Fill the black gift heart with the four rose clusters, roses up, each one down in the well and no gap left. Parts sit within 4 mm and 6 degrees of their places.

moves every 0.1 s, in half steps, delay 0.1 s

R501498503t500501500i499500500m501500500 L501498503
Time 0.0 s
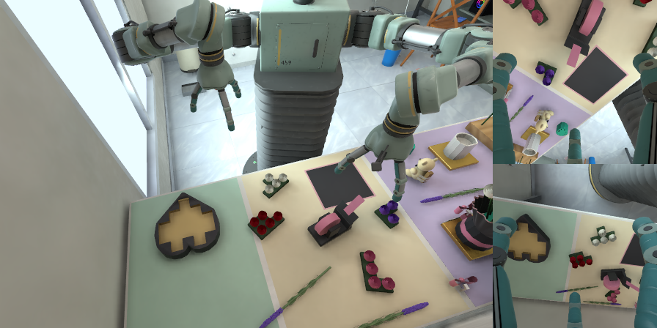C552 R474615392500600500599500488142t500418647i571541647m429541647e416580423 L571631343500600500401500512142t500582647i571459647m429459647e629576385

R506504501t500509500i492496500m508496500
R515516501500496500500t500512500i490494500m510494500
R530532497500488500500t500511500i491494500m509494500
R543548494500476500500t500508499i491495499m509495499
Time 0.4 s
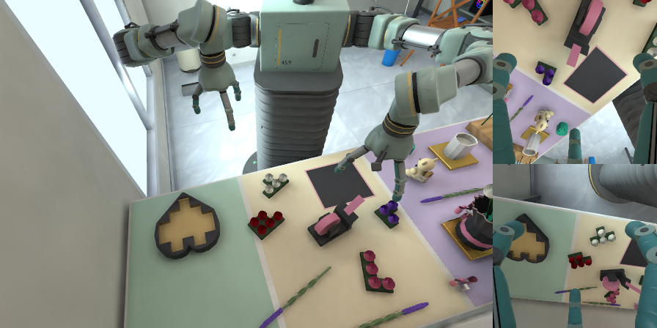C552 R475617392500600500599500490127t500428647i562536647m438536647e417581423 L571631343500600500401500512142t500582647i571459647m429459647e629576385

R553558492500462500500t500506500i491495500m509495500
R560566491500450500500t500505500i491495500m509495500
R564570491498442499500t500506500i490494500m510494500
R567570490498438499500t500507500i490494500m510494500
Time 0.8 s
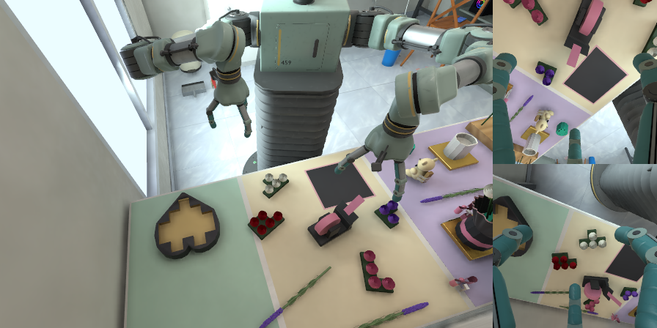C552 R485628390500600500599500514106t500436647i551530647m449530647e421587416 L571631343500600500401500512142t500582647i571459647m429459647e629576385

R567570490498438499500t500508500i490494500m510494500
R567570490500438500500t500508500i490494500m510494500
R567572490500440500500t500508500i490494500m510494500
R565572489500440500500t500508500i490494500m510494500
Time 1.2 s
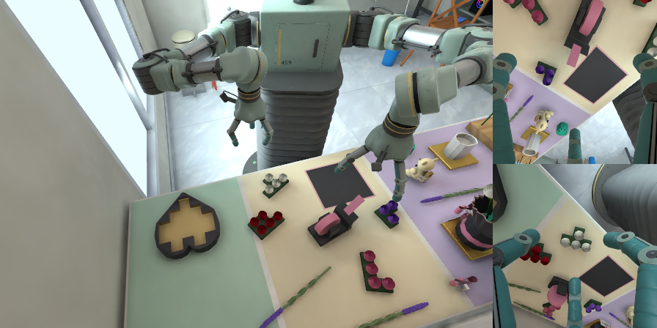C552 R497641388500600500586500551080t500446647i539523647m461523647e429593408 L571631343500600500401500512142t500582647i571459647m429459647e629576385

R562572490498440499500t500508500i489494500m511494500
R562572490498438499500t500512500i489494500m511494500
R560574491498438499500t500512500i490494500m510494500
R557576492500438500500t500512500i495497500m505497500
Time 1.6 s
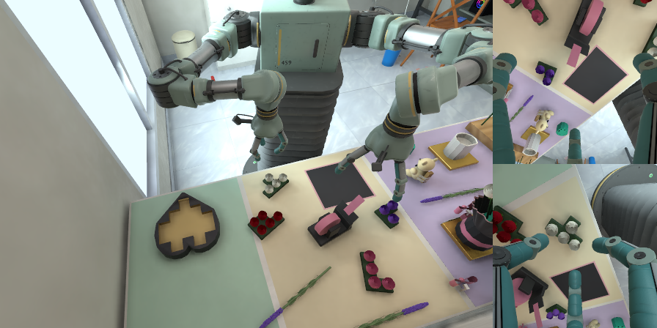C552 R508655385500600500561500579053t500458647i527516647m473516647e439600401 L571631343500600500401500512142t500582647i571459647m429459647e629576385

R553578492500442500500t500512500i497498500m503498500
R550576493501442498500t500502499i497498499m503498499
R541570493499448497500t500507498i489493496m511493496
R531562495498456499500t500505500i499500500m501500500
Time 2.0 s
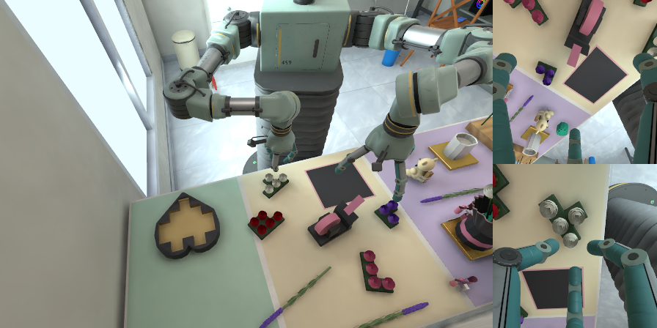C552 R518669383500600501528499596038t500469646i522512646m478512646e448606397 L572631343500600500401500512142t500582647i571459647m429459647e629576385

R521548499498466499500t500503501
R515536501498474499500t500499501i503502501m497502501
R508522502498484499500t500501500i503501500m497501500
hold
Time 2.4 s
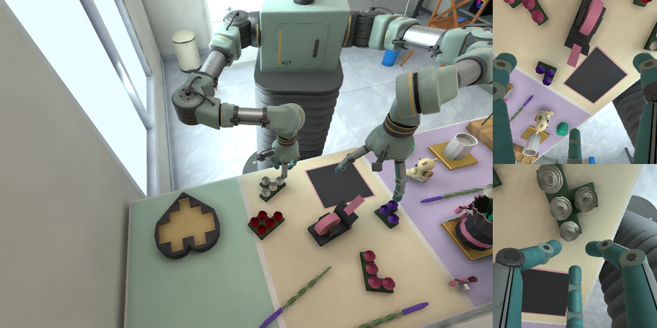C552 R522678382500600500507500600034t500472647i520512646m480512646e453611395 L572631343500600500401500512142t500582647i571459647m429459647e629576385

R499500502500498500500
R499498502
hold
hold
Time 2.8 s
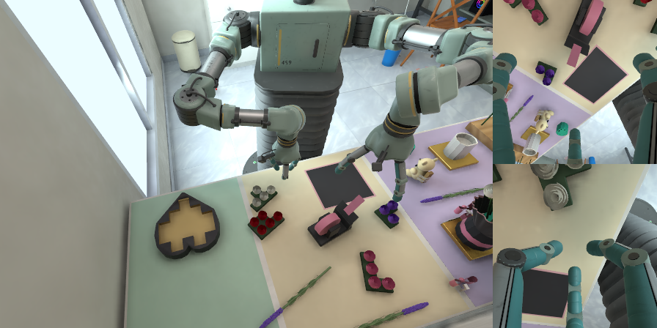C552 R522679382500600500505500600035t500474646i522512646m478512646e453612395 L572631343500600500401500512142t500582647i571459647m429459647e629576385

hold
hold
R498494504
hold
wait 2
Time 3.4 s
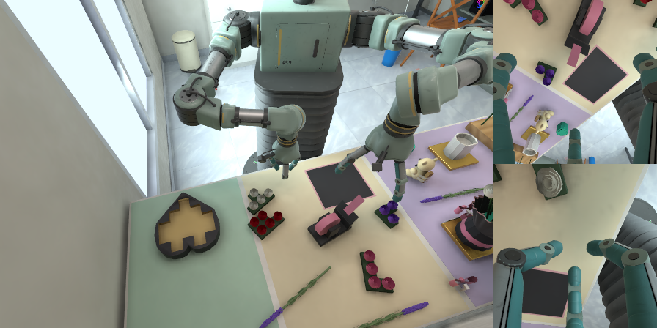C552 R522678382500600500506500600035t500474646i522512646m478512646e453611395 L572631343500600500401500512142t500582647i571459647m429459647e629576385

R497498501
R489496490
R475494477
R458490458
R447490444
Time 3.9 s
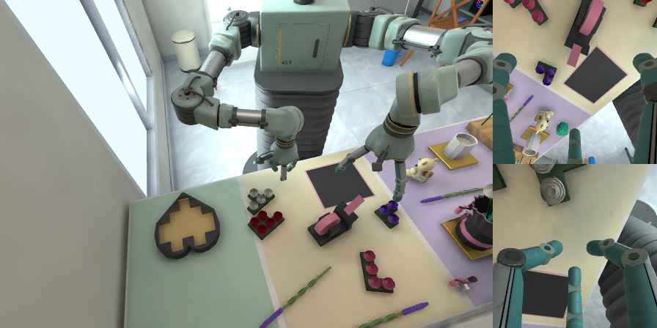C552 R520678380500600500505500600035t500474646i522512646m478512646e452611395 L572631343500600500401500512142t500582647i571459647m429459647e629576385

R442492440500498500500
R449496445
R460502459
R473508474
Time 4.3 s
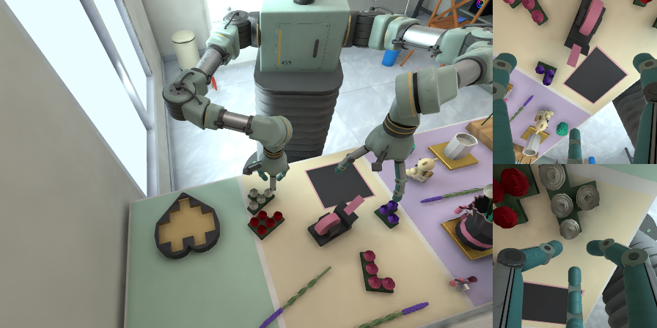C552 R510677369500600500505500600035t500474646i522512646m478512646e447608397 L571631343500600500401500512142t500582647i571459647m429459647e629576385

R485506489
R495502497
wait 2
R499498502
R499500502
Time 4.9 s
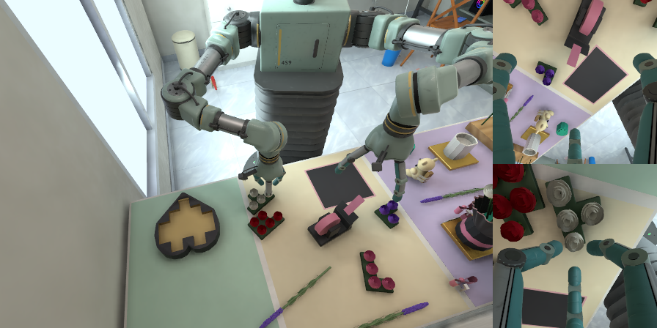C552 R507678367500600500505500600035t500474646i522512646m478512646e445608398 L572631343500600500401500512142t500582647i571459647m429459647e629576385

R499510502
R501524503
R501536503
R501542503
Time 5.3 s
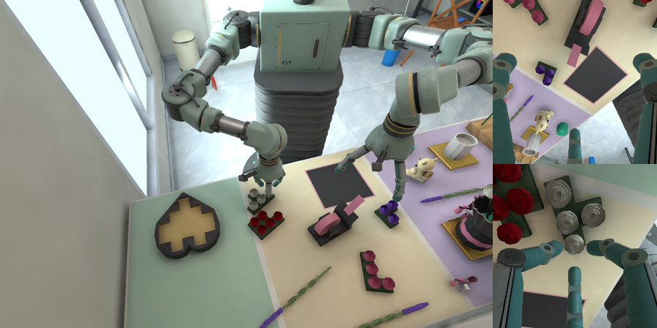C552 R508681367500600500505500600035t500474646i522512646m478512646e446610398 L572631343500600500401500512142t500582647i571459647m429459647e629576385

R499538502
R498528504
R499514502
R499504502
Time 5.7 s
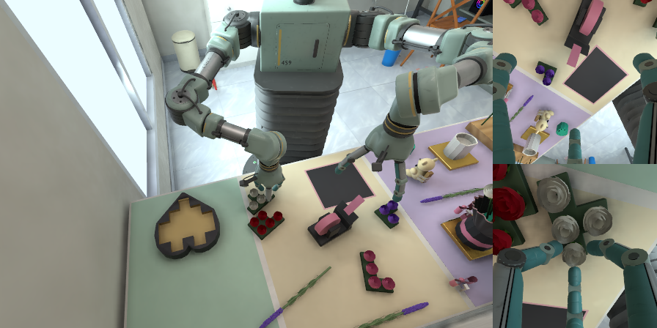C552 R508688367500600500505500600035t500474646i522512646m478512646e446614399 L572631343500600500401500512142t500582647i571459647m429459647e629576385

hold
hold
Rt500504500i497499500m503499500
Rt500505500i496498500m504498500
Rt500505500
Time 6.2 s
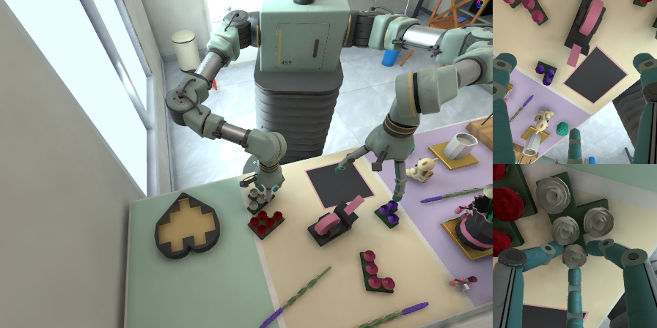C552 R508688367500600500505500600032t500476646i521512646m479512646e446615399 L572631343500600500401500512142t500582647i571459647m429459647e629576385

Rt500505500i496498500m504498500
Rt500502500i496498500m504498500
Rt500502499i498499499m502499499
Rt500505498i494496497m506496497
Rt500509496i490494495m510494495
Ri490494495m510494495
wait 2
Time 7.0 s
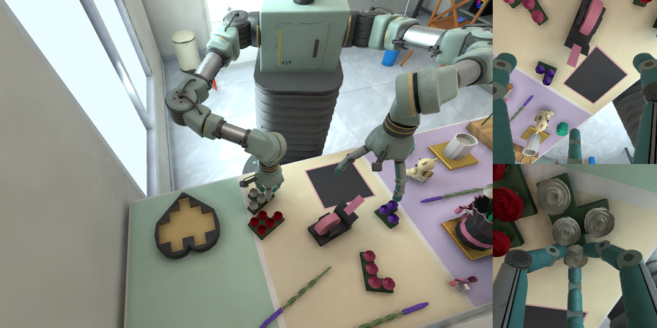C552 R507688367500600500505500600024t500481646i518510646m482510646e446615399 L572631343500600500401500512142t500582647i571459647m429459647e629576385

R494476504
R484454506500502500500
R456434514498508499500
R426430525500516500500
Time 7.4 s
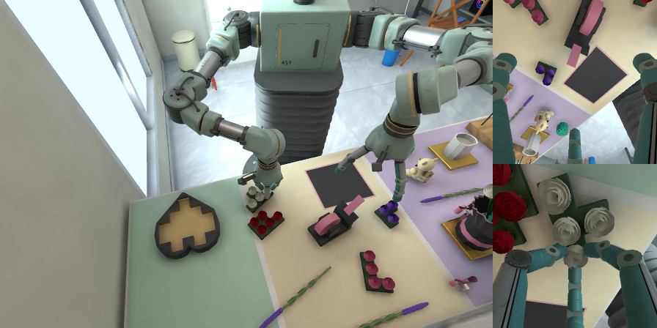C552 R506684367500600500505500600024t500481646i518510646m482510646e445613399 L572631343500600500401500512142t500582647i571459647m429459647e629576385

R397438526500522500500
R382448520500526500500
R375462507500528500500
R373472493502528501500
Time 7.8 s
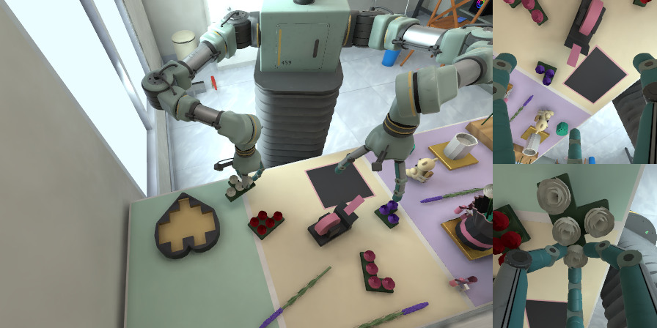C552 R488674371500600499519500598024t500481646i518510646m482510646e431605407 L571631343500600500401500512142t500582647i571459647m429459647e629576385

R374482476502528501500
R377490462500526500500
R383498447500526500500
R391504435500526500500
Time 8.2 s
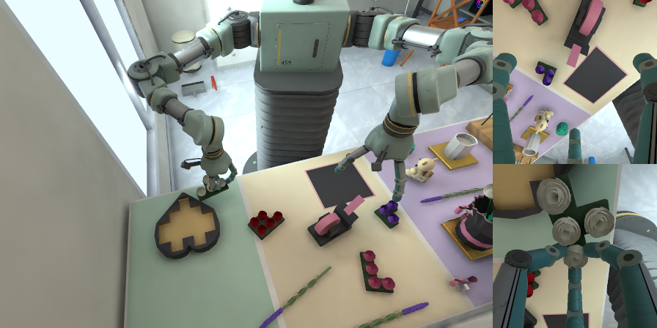C552 R465671366501600500535500594024t500481646i518510646m482510646e419603418 L571631343500600500401500512142t500582647i571459647m429459647e629576385

R405510431499526502500
R421516434499522502500
R442518450499516502500
R461518466499512502500
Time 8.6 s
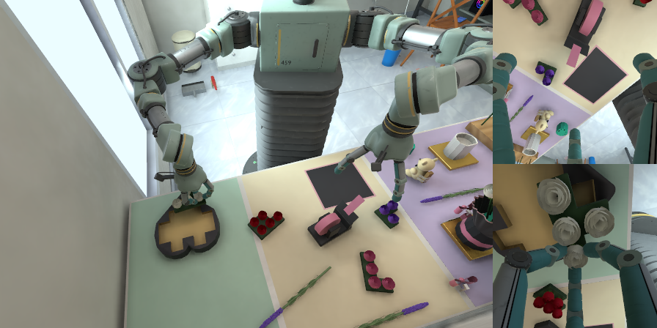C552 R448674354501600501549499587024t500481646i518510646m482510646e419603418 L571631343500600500401500512142t500582647i571459647m429459647e629576385

R479510483
hold
hold
hold
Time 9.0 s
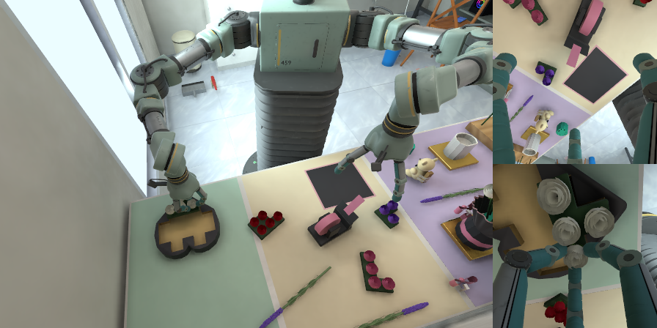C552 R444676350500600500552500585024t500481646i518510646m482510646e420605416 L571631343500600500401500512142t500582647i571459647m429459647e629576385

hold
hold
R503496504
hold
R504496502
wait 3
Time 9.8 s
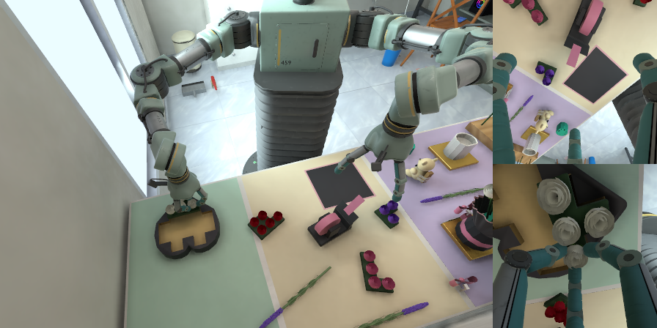C552 R444676350500600500552500585024t500481646i518510646m482510646e421605416 L571631343500600500401500512142t500582647i571459647m429459647e629576385

hold
R503500504
R503504504499502502500
R503508504
R503510504501502503500
R501510503501500503500
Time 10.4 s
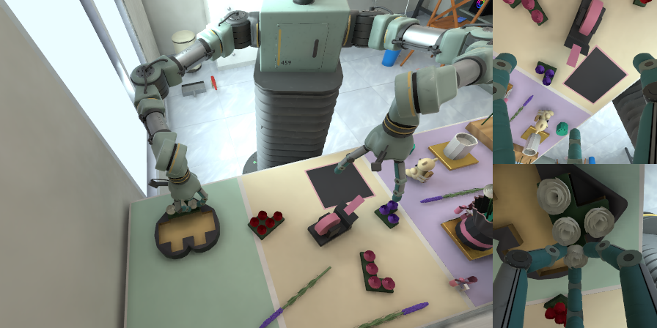C552 R445677350500600500553500585024t500481646i518510646m482510646e421605416 L571631343500600500401500512142t500582647i571459647m429459647e629576385

R501508503
R501508503
R502508501
R501508503
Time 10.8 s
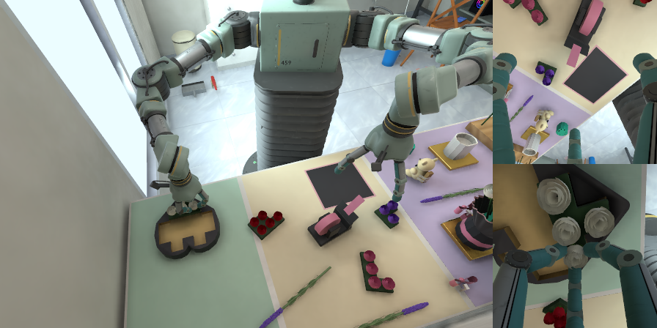C552 R445679351499600501553500585024t500481646i518510646m482510646e421606416 L571631343500600500401500512142t500582647i571459647m429459647e629576385

R501508503
R500508504
R500508504
R502508505
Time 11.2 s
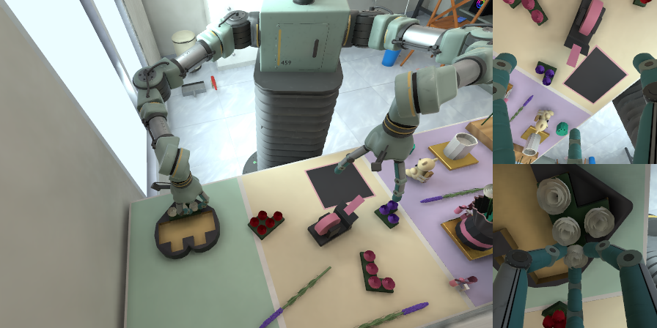C552 R445681351499600500553500585024t500481646i518510646m482510646e421607416 L571631343500600500401500512142t500582647i571459647m429459647e629576385

R500508504
hold
R501500503
hold
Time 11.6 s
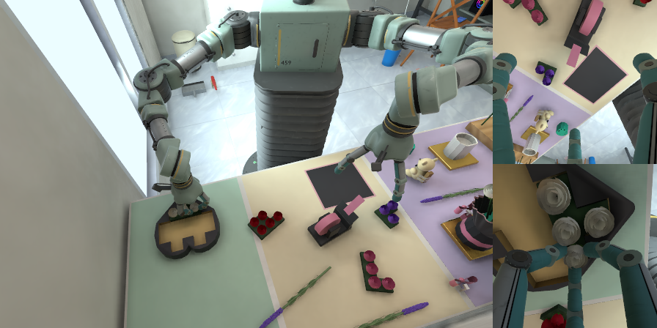C552 R444683351499600500553500585024t500481646i518510646m482510646e421609416 L571631343500600500401500512142t500582647i571459647m429459647e629576385

hold
Rt500504498i495497498m505497498
Rt500501500i499500500m500500501
Rt500499500i501501500m499501500
Rt500497500i502501500m498501500
Rt500497500i503502500m497502500
Ri502501500m498501500
Rt500498500
hold
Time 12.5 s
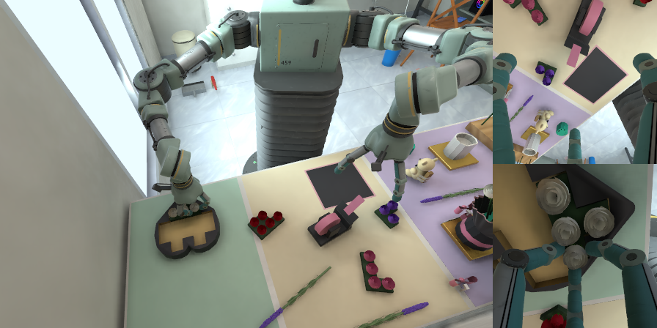C552 R445683351499600500553500585032t500476647i521512646m479512646e421609416 L571631343500600500401500512142t500582647i571459647m429459647e629576385

hold
Rt500499500m499500500
hold
Ri501501500
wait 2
R501478503 L507506503t500492500i493504500m507504500
R501456503 L515514505t500488500i489506500m511506500
R503426512 L527526508500502500500t500489500i490506500m510506500
R508408526 L535536510t500492500i491505500m509505500
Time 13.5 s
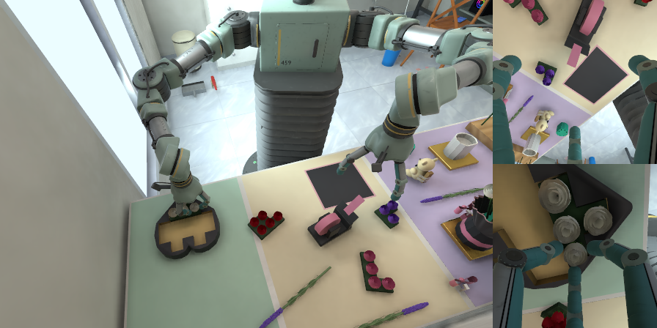C552 R444680351499600500553501585034t500475647i522513646m478512646e421607416 L572632343500600500401500512133t500575647i564463647m436463647e630577385

R515402549 L545546512500504500500t500494500i490506500m510506500
R519410571499500497500 L551552513500506500500t500495500i490506500m510506500
R523428591 L556554513500508500500t500494500i491505500m509505500
R526446603 L556554513500508500500t500493500i490506500m510506500
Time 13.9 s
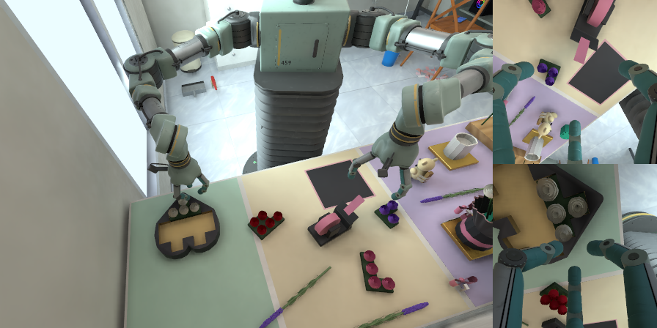C552 R446664358499600500553501585034t500475647i522513646m478512646e416598421 L579640345500600500401500514108t500565647i552470647m448470647e636582387

R530464609 L556554513500506500500t500492500i490506500m510506500
R531480612 L556554513500506500500t500492500i490506500m510506500
R526494603 L554556512500506500500t500492500i490506500m510506500
R524506589 L554556512500508500500t500491500i490506500m510506500
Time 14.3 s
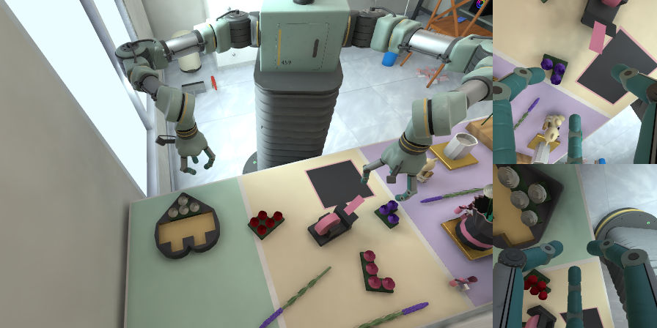C552 R452657377499600499553501585034t500475647i522513646m478512646e408595433 L589650347500600500402500518084t500556647i541476647m459476647e645588391

R518514566501500498500 L552558511500508500500t500492500i489506500m511506500
R512516545 L552558511500508500500t500489500i489506500m511506500
R506510525 L549560512500506500500t500488500i490506500m510506500
R504504511 L548560511498506499500t500488500i495503500m505503500
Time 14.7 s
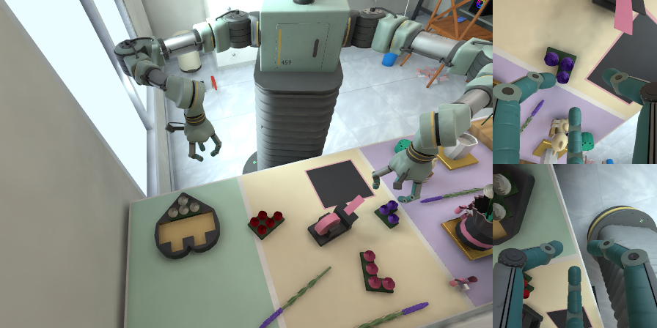C552 R455659390500600499553501585034t500475647i522513646m478512646e404597439 L599661349500600501403500523058t500545647i529483647m471483647e651593395

L541556511497506501500t500487500i496502500m504502500
L536552508499506502500t500497499i496502499m504502499
L527546508500504500500t500491496i486508494m514508494
L521538508500504500500t500497499i499501499m501501499
